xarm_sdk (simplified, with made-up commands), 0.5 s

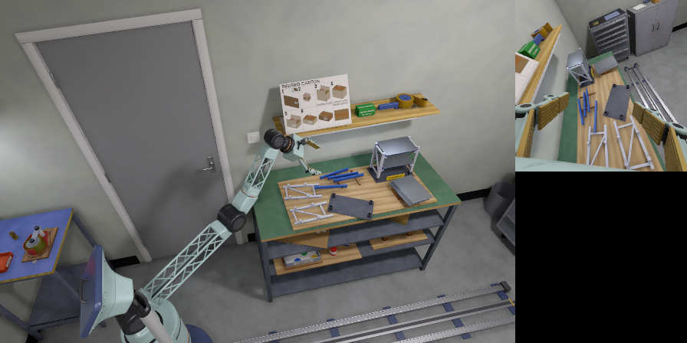R -1161 125 449, -67 31 -67, 68 61 -40, 150. Base. Camera -34 971 1678, -46 -57 -68, -73 68 -8
arm.set_servo_cartesian([-1160.9, 125.2, 448.6, -149.1, -38.5, 111.2])
arm.set_gripper_position(724)
base.move(0.0, 0.0, 0.0)

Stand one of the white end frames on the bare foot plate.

arm.set_servo_cartesian([-1184.5, 141.3, 279.3, -165.6, -33.1, 123.0])
base.move(-0.1, 0.1, 0.0)
